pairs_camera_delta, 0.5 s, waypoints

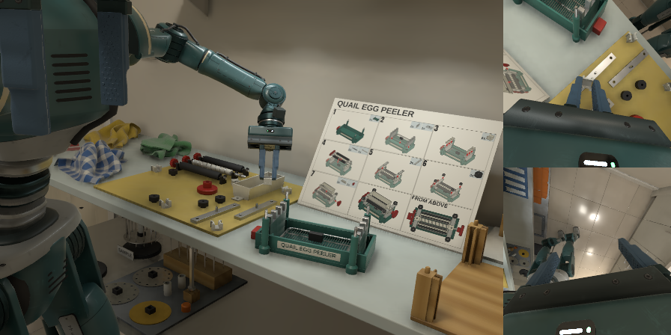R -125 -49 359, -4 96 28, -16 27 -95, 110. L 41 18 1223, -6 95 -29, -100 -5 4, 19. Base. Camera 1304, 4 -96 -28

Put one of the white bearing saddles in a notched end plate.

R: position x=+0 y=+0 z=+0 | L: position x=+24 y=+2 z=-139 rotation rx=-1.2 ry=+16.3 rz=+5.0 grip=-19 | base forward=+0 left=+0 turn_left=+0.0
